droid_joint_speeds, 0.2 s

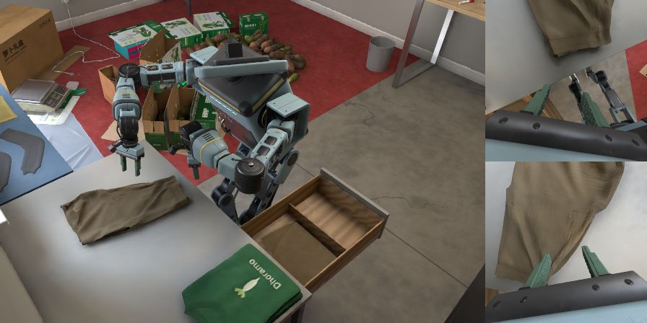R joints 116 36 -97 99 82 -71 44, 556 -135 287, 21 14 -97, 37 -93 -6, 59. L joints 117 30 -88 122 96 -91 53, 368 81 332, -6 -1 -100, -63 -77 4, 60. Torso joints 415. Base. Camera 1087 1151 1558, -49 -55 -68, -75 66 2

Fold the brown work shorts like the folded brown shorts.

[0.04, 0.02, -0.01, 0.30, 0.04, -0.12, -0.39, 0.46, -0.05, 0.07, -0.03, -0.06, -0.17, 0.08, -0.81, 0.45, -0.002, 0.000, 0.000, 0.00]
